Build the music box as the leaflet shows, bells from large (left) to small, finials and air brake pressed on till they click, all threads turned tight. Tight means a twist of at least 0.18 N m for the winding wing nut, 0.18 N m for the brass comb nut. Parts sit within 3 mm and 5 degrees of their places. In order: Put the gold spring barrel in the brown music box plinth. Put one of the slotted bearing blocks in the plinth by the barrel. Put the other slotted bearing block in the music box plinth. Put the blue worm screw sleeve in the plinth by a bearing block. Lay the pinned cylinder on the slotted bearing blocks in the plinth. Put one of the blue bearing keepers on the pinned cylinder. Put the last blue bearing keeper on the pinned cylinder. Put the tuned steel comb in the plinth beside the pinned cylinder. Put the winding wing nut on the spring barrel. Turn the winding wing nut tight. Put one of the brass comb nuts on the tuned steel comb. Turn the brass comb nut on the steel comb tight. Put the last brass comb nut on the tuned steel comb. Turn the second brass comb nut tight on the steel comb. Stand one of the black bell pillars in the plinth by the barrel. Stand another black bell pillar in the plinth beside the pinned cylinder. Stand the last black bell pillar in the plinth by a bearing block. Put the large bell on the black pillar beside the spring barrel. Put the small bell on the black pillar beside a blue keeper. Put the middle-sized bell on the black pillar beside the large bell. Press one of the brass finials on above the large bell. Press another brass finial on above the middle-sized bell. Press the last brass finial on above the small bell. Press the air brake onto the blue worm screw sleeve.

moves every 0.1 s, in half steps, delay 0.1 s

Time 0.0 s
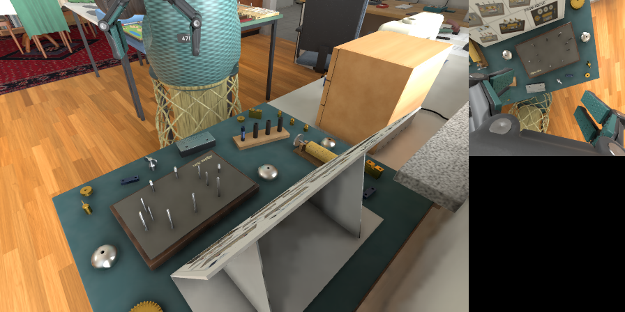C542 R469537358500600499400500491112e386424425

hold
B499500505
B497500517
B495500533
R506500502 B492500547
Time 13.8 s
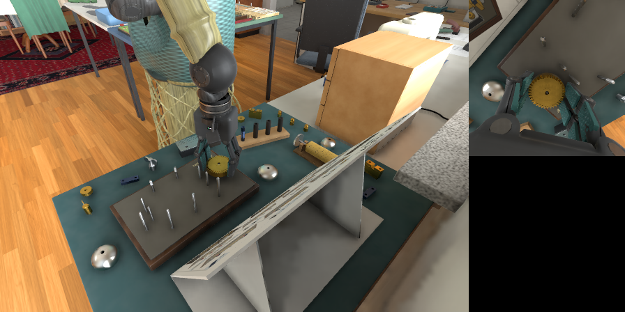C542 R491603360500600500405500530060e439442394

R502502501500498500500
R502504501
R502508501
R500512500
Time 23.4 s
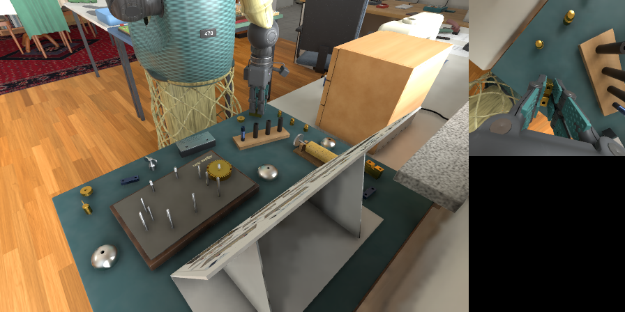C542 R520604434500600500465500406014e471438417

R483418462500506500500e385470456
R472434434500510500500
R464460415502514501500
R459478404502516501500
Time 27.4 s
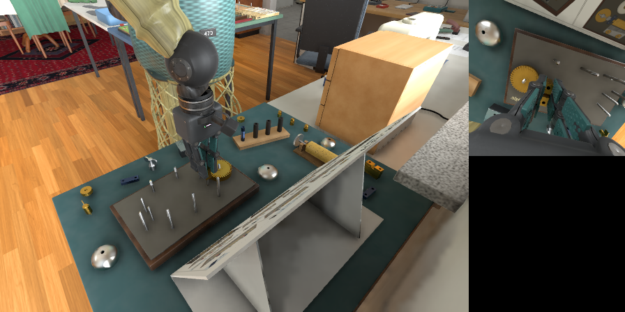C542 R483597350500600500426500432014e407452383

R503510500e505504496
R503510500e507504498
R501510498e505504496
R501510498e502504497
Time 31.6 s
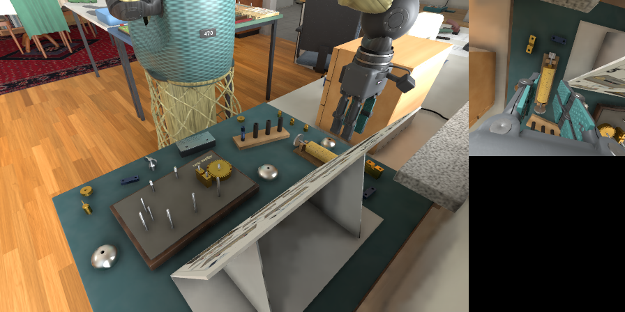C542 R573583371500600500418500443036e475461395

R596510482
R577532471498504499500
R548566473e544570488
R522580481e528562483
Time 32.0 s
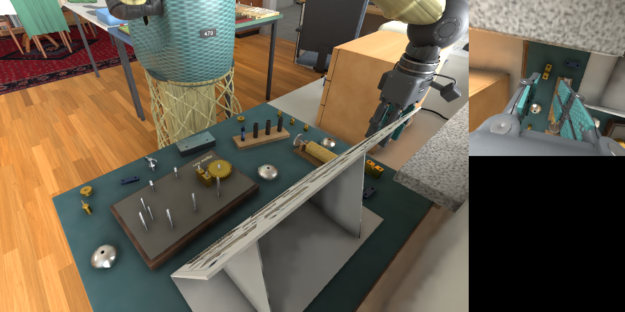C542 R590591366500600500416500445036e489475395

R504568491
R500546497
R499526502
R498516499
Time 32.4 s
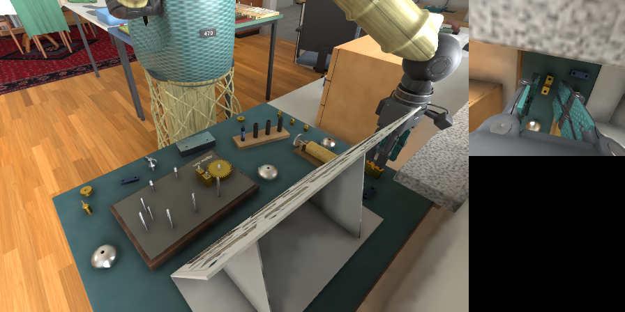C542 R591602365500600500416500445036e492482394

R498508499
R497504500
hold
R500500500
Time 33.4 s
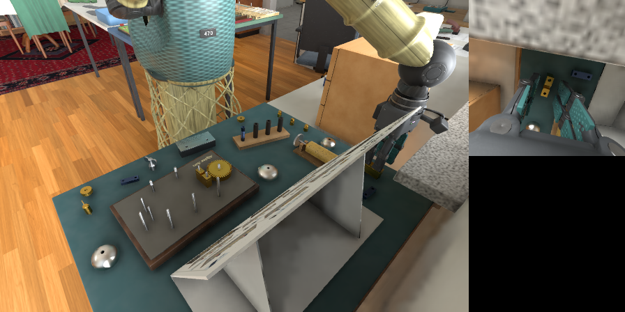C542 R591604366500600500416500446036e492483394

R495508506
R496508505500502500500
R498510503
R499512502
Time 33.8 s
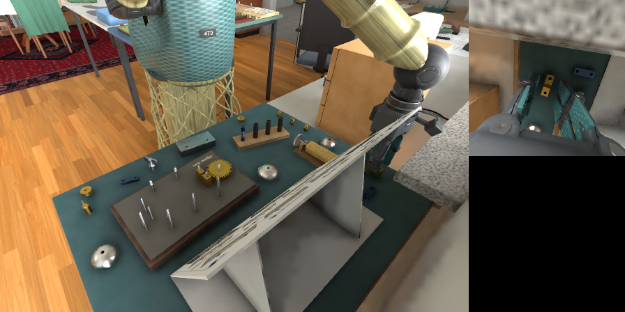C542 R590606367500600500415500448036e493483394

R500512500
R500508500
R500508500
R499506502500500500471
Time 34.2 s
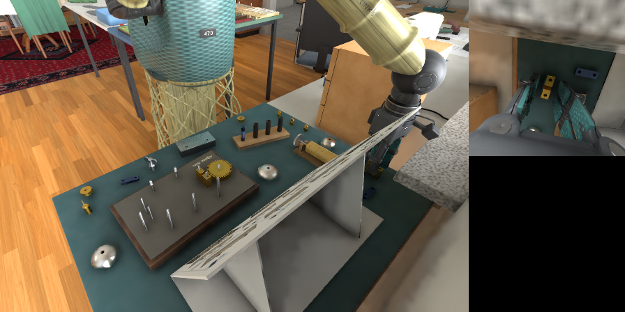C542 R590608367500600500415500448036e493484394

hold
R500500500
hold
hold
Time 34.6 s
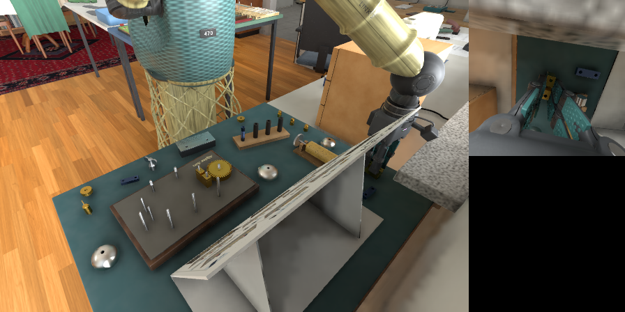C542 R590609367500600500415500448014e493484394

hold
R500482500
R500466500e487484498
R497454500
R493454502
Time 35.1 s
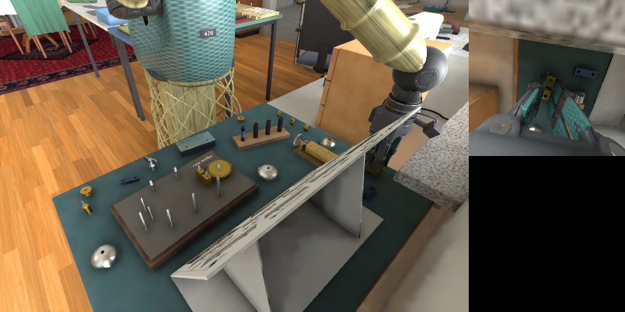C542 R590605367500600500415500448014e491481394

R488456503
R482460504
R475464504
R466468505
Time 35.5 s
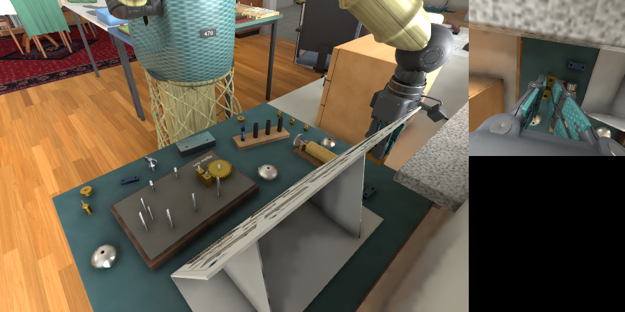C542 R586594367500600500415500448014e487473395

R446474509500498500500
R426478512500496500500
R406484515502496501500e431450488
R396490514502496501500e424452488
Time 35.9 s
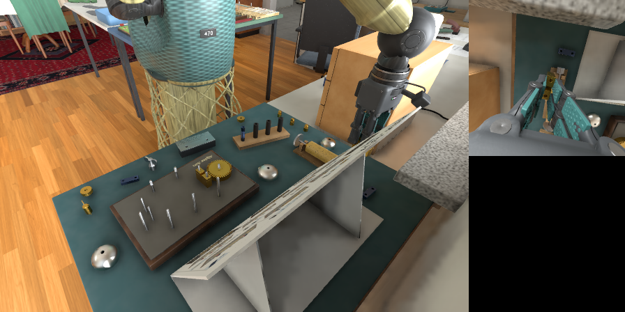C542 R573590370501600499416500446014e475462394

R394494515502496501500e425450493
R394494518502496501500e427452497
R393492519499496502500e426454499
R392492516499496502500e426458502
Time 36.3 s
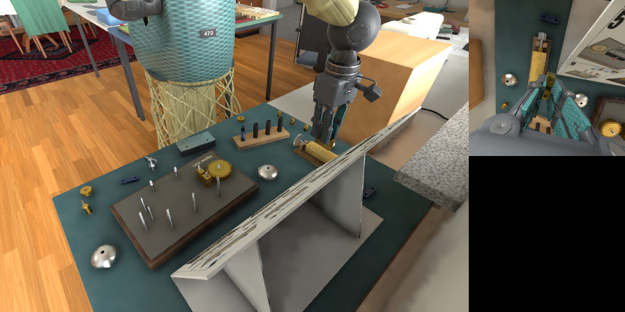C542 R546589374501600499417501444014e458451393

R393494512502496501500
R392494506502496501500
R392492494502496501500
R394492485500496503500e414480495
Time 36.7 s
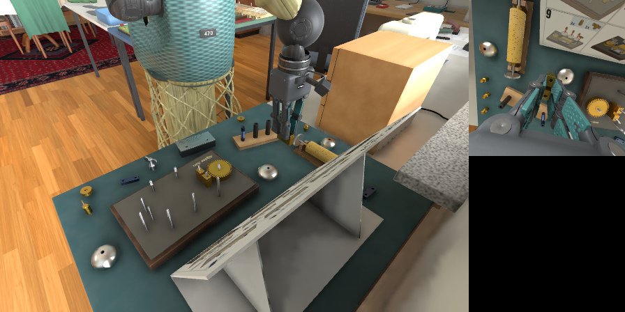C542 R523587375502600500419501441014e440443394

R396494472500496503500e410488490
R400494460500496500500e411494488
R407494447500494500500e410502487
R411492438e412510487
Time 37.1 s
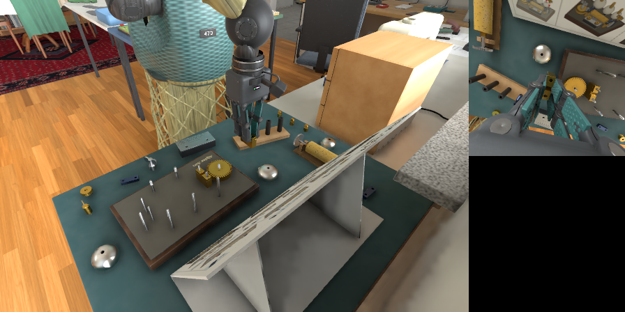C542 R500586367502600500422501438014e420442392

R416494432499496502500e416514485
R419492429499496502500e418516486
R417494427499496502500e418520489
R419494429499496502500e423522492
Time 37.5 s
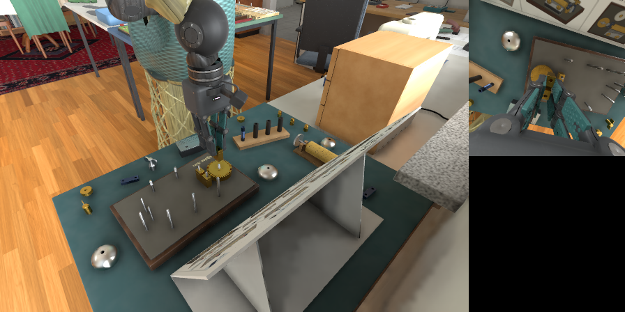C542 R482585352501600500423501436014e400446388

R420492427500496500500e425522493
R420494427500496500500e429524494
R420496430499496502500e434526495
R425500433e442528497
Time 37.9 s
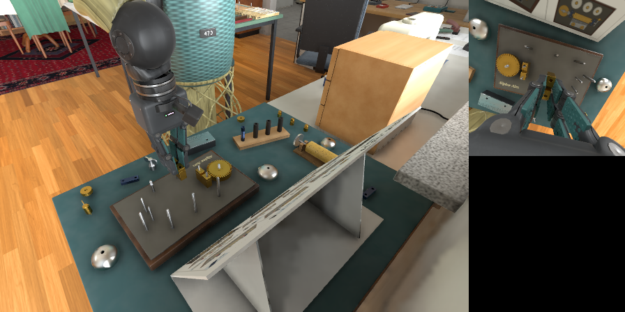C542 R466584338502600500425502434014e383451387

R445512451499498502500e463524492
R468522469
R488520486
R497514498
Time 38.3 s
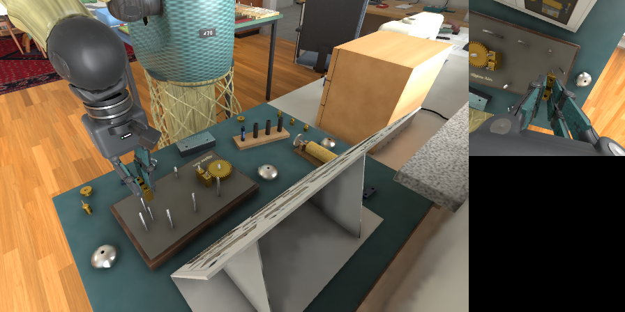C542 R455588328501600500426501433014e378456385

R500508503
R502506501
hold
hold
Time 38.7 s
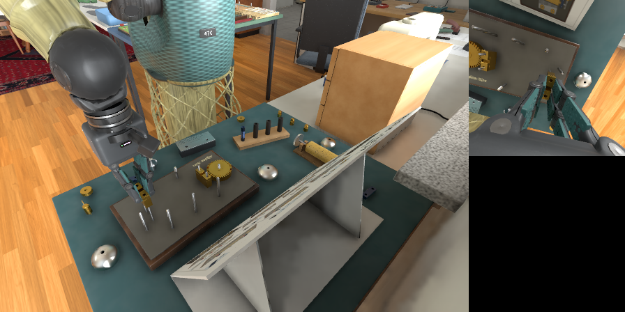C542 R455590328501600500426501433014e379456385

hold
hold
hold
hold
R499500502
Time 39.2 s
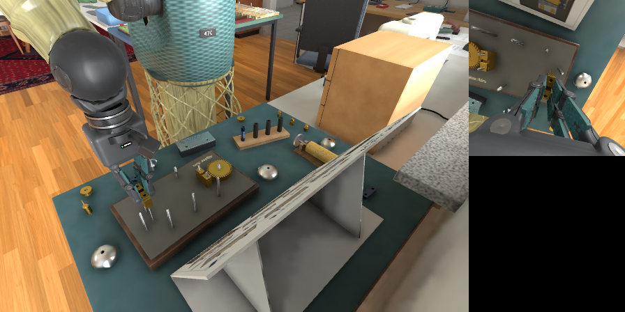C542 R455590328501600500426501433014e379456385

R499504502498500499500
R500506500
R500508500
R502510501
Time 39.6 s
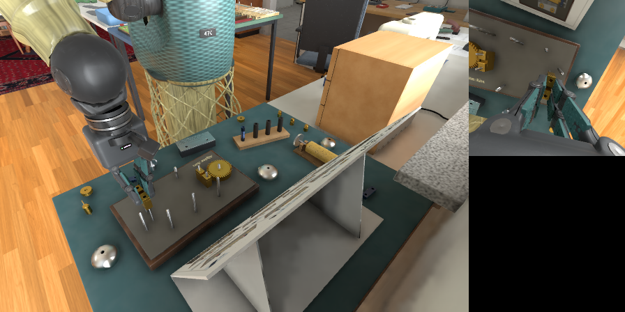C542 R455591328502600499426501433014e379457384

R502510501
R502510501
R500508500
R500510500
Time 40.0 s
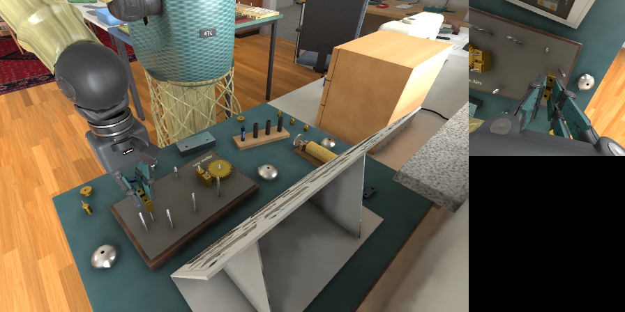C542 R455594329501600499426501433014e380458383

R502510501
R502510501
R502508501
R500508500e499510494
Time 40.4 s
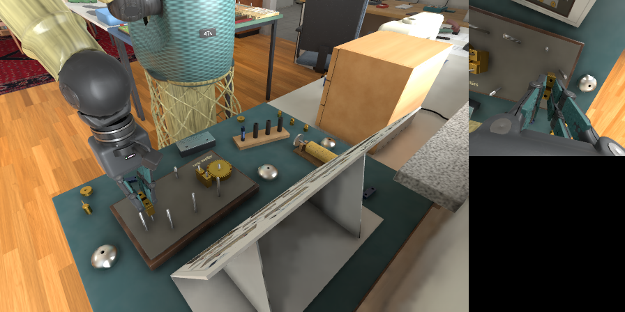C542 R455596329501600499426501433014e381459382

R500510500
R500510500
R502510501
R502510501
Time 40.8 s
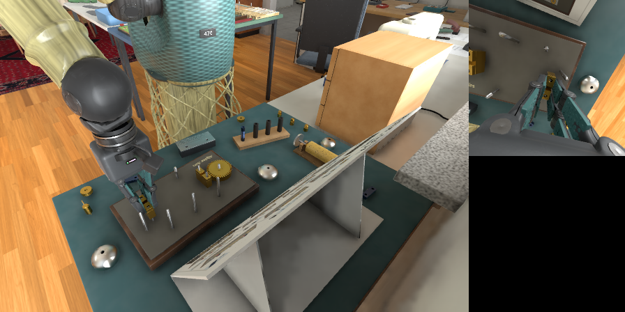C542 R455599329501600499426501433014e382460381

R502510501
R500508500
R500508500
R500510500
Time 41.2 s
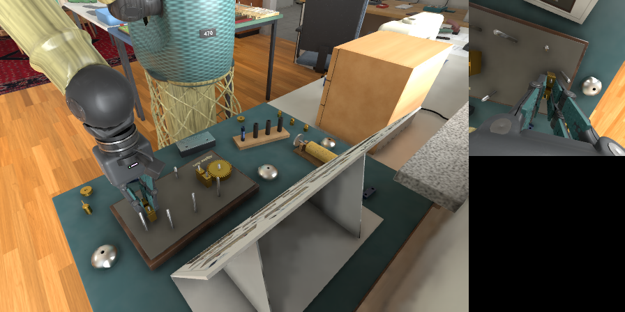C542 R455602329502600499426501433014e383461380

R502508501
hold
hold
R500498500
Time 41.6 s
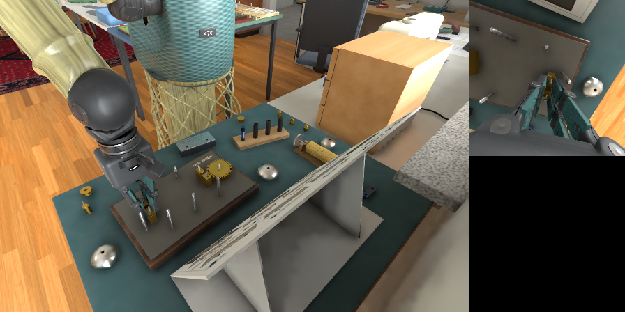C542 R455602329501600499426500433014e383461380

hold
hold
hold
R502500501500500500510
R502500501500500500508
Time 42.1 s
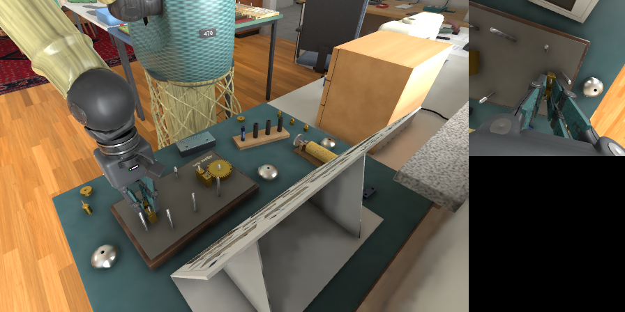C542 R455602329501600499426501433014e383461380

hold
hold
R500492500
R500476500
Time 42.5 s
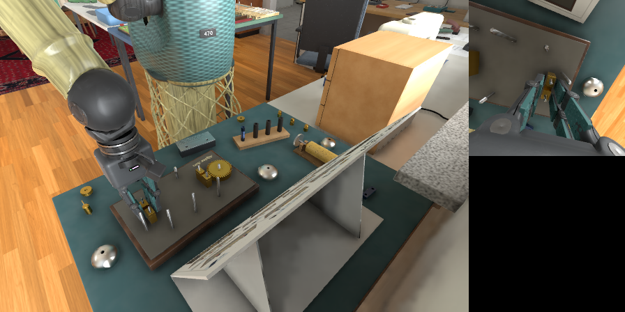C542 R455602328501600499426501433022e383461380

R502458504500500500504
R509442512
R520440527e494468525
R540450553e512464524
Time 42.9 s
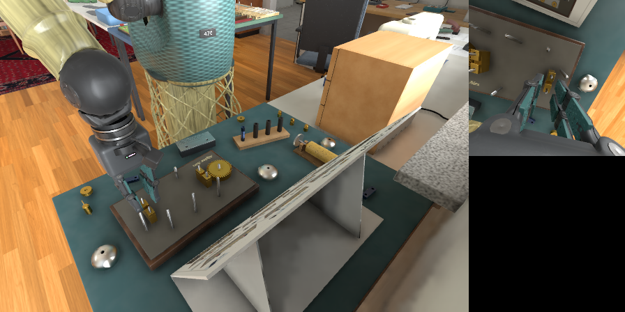C542 R457590331502600499426501433026e381455385

R556468575e536460522
R565486584e551462519
R568496586e559468515
R567500588502500501500e565470514
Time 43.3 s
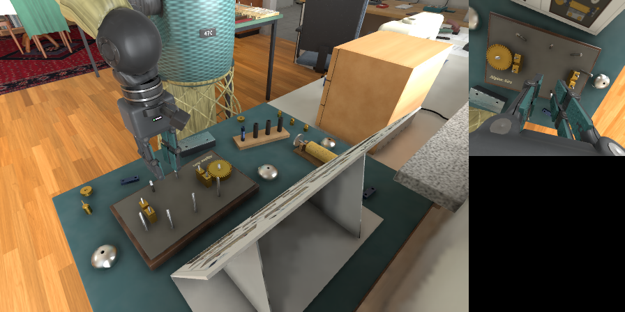C542 R468586346501600499426500433026e391446390

R565500587e566472515
R565500587e566474515
R565500587e570476517
R565500587e573476520
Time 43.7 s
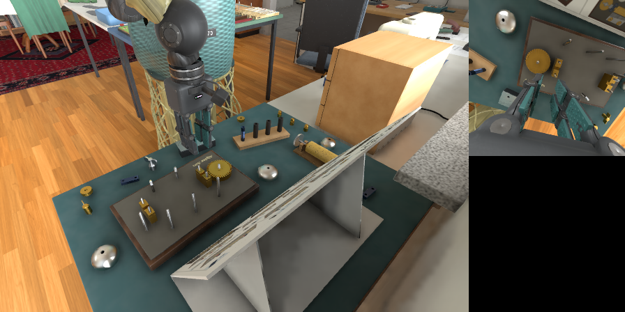C542 R485586368501600499426500433026e407440394

R567500588e574480521
R568500586e575482524
R566504585502498501500e579486525
R563512583e585490524
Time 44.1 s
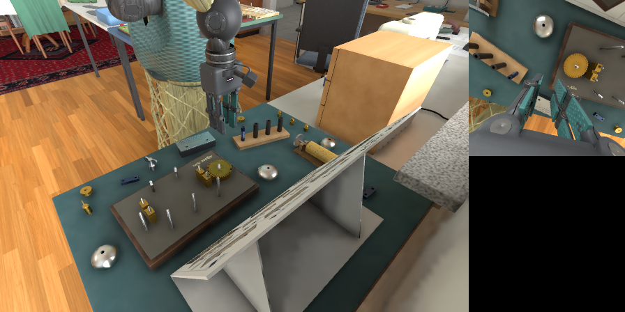C542 R498586385500600499426500432026e425435400

R554524571e580498517
R533534542e562508507
R514536518e542514497
R505526504e523512492
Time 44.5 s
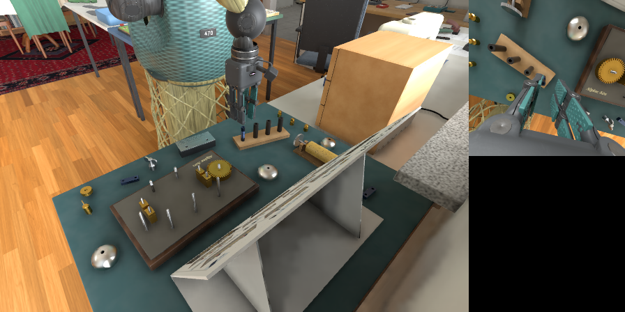C542 R507593397500600500427500432026e441435402

R500516500e512508494
R500508500e505504496
R500504500e501502498
Re500502500
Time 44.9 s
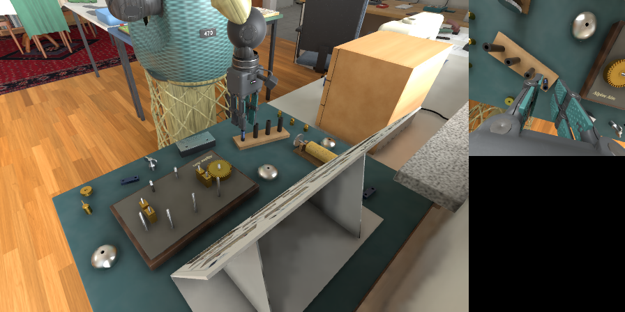C542 R507596397500600500427500432026e443437401

hold
hold
R499512504
R500524507500502500500
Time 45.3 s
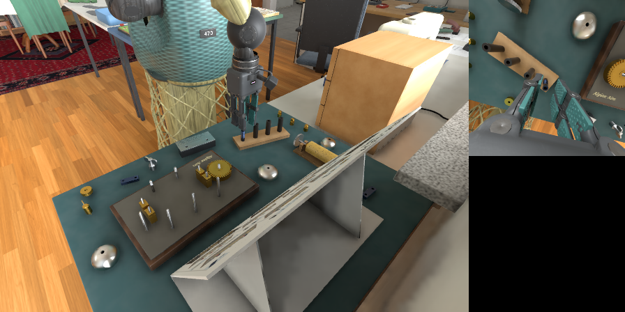C542 R507597398500600500427500432026e444437402

R501528506
R500524503
R497516500
R500510500
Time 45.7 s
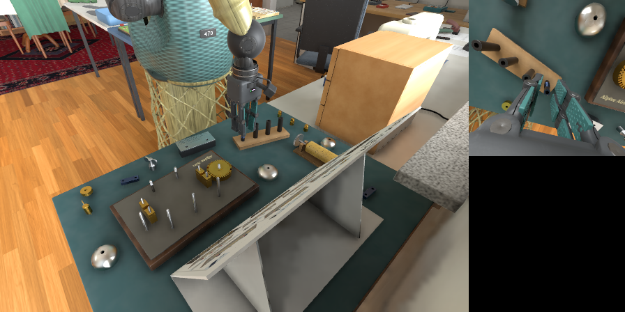C542 R507602398500600500426500433026e449439401

hold
hold
R500500500498500499474
hold
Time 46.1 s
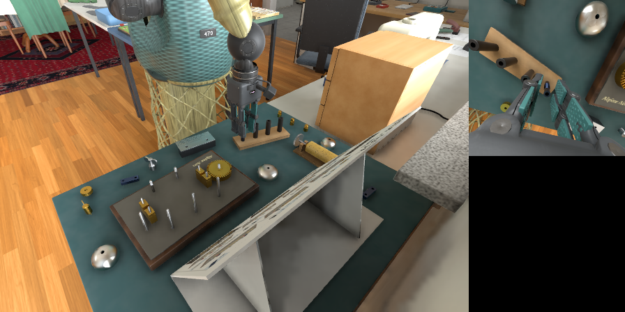C542 R507603398500600500426500433025e450439402

hold
hold
hold
hold
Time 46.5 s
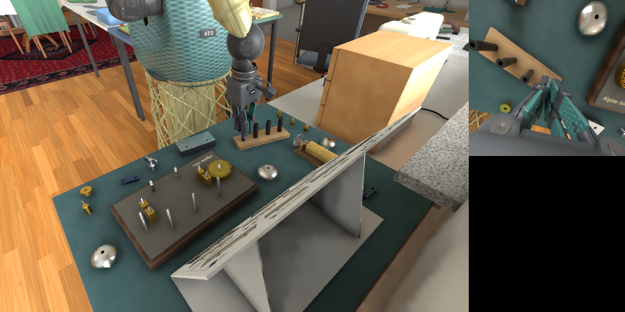C542 R507603398501600500426500433004e450439402

R500484500e479496494
R498466499
R493448492500498500500
R488438483502496501500
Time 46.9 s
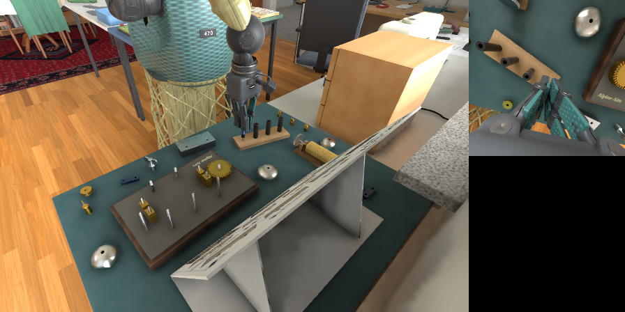C542 R507596398501600499427500432004e443436402

R473442457502492501500
R458454433500488500500e394506471
R449470419500484500500
R445482413500484500500
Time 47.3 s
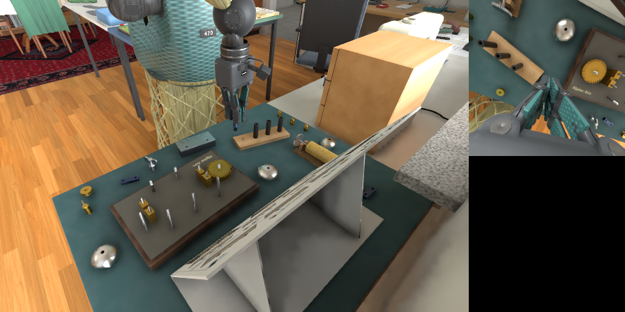C542 R497585382501600500434501425004e420437397

R446486412500484500500
R447486415499484502500e416530475
R445488413497482500500e420532477
R445488413497482500500e424532481
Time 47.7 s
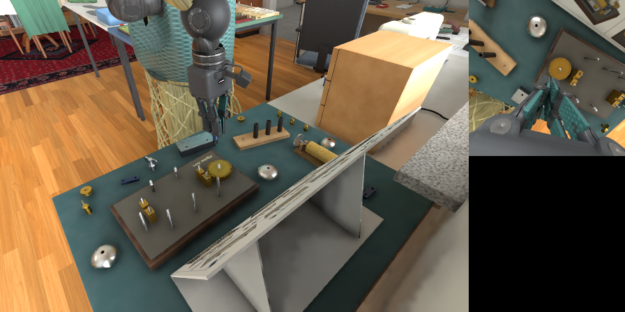C542 R486583365501600500443501418004e400444391

R448486413500484500500
R446488412500484500500
R445488413497484500500
R447488415497484500500e446532489
